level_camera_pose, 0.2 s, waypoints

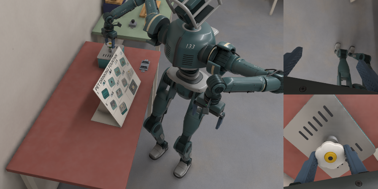R -194 1118 1655, 0 100 1, 76 0 -65, 52. L 310 927 809, 0 100 0, -76 0 65, 110. Base. Camera 1268, 2 70 72, 100 -3 0
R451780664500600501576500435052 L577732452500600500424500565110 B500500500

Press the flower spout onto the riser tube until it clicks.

R452781664501600501577500436042
